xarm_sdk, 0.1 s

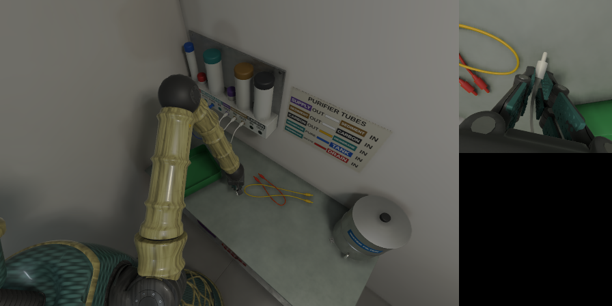R 572 -448 62, 18 -3 -98, 12 99 -1, 13. Base. Camera 18 -454 1174, 57 3 -82, -5 -100 -7
arm.set_servo_cartesian([571.7, -447.7, 61.8, -179.7, 10.3, 173.4])
arm.set_gripper_position(99)
base.move(0.0, 0.0, 0.0)

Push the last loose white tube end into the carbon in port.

arm.set_servo_cartesian([570.9, -445.3, 83.5, -180.0, 8.3, 180.8])
arm.set_gripper_position(1)
